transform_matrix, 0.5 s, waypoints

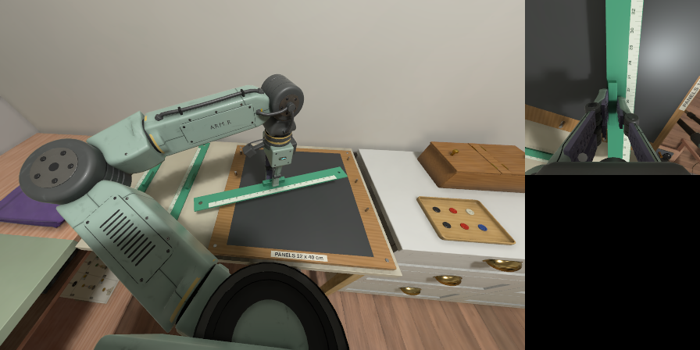R 582 1 113, 0 1 -100, -94 -35 -1, 12. Base. Head 5 48. Camera 234 7 514, 67 6 -74, 9 -100 0
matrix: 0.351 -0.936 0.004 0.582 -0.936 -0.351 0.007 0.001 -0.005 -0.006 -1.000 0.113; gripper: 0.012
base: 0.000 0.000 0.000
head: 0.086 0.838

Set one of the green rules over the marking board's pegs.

matrix: 0.015 -1.000 -0.001 0.566 -1.000 -0.015 0.004 -0.074 -0.004 0.001 -1.000 0.094; gripper: 0.000
